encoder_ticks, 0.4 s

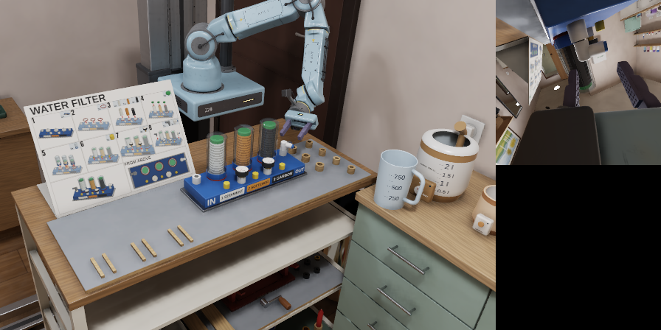R joints -51 61 -37 116 -81 48 -26, 543 14 915, 38 -86 -35, 93 36 11, 52. Torso joints 568. Base. Camera 1550 -889 1584, -69 52 -51, 58 81 5
1467,2740,1632,3365,1129,2593,1755,52,568,0,0,2048

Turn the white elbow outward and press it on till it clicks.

1635,2639,1766,3246,1397,2690,1576,33,568,0,0,2048
